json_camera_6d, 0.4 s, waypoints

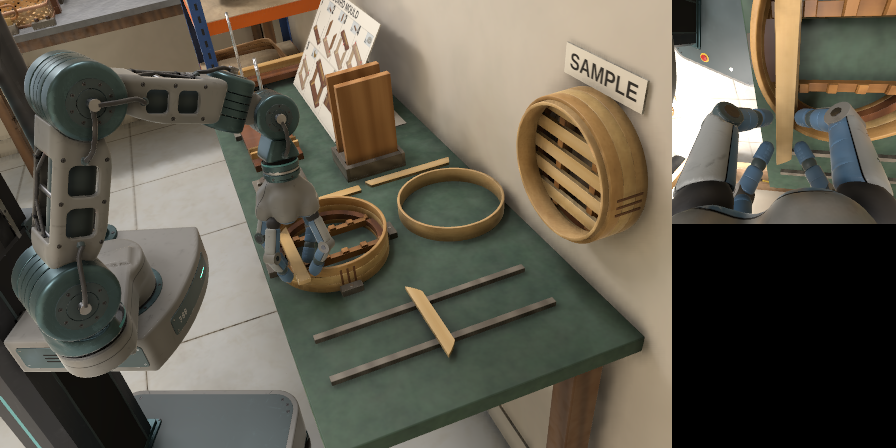R -66 67 1016, 13 90 41, 87 10 -48, 46, tips 0 -32 157, 32 0 157, 0 33 157, -33 0 157. Base. Camera 720, -15 -79 -59
{"arm": {"position": [-0.066, 0.067, 1.016], "rotation": [0.475, -0.417, 0.775, 0.871, 0.096, -0.482], "gripper": 0.046, "thumb": [0.000, -0.032, 0.157], "index": [0.032, 0.000, 0.157], "middle": [0.000, 0.033, 0.157], "ring": [-0.033, 0.000, 0.157]}, "base": [0.000, 0.000, 0.000]}

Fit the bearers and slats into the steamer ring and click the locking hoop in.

{"arm": {"position": [-0.066, 0.067, 1.016], "rotation": [0.474, -0.417, 0.775, 0.871, 0.096, -0.481], "gripper": 0.037, "thumb": [0.000, -0.028, 0.157], "index": [0.027, 0.000, 0.157], "middle": [0.000, 0.028, 0.157], "ring": [-0.028, 0.000, 0.157]}, "base": [0.000, 0.000, 0.000]}
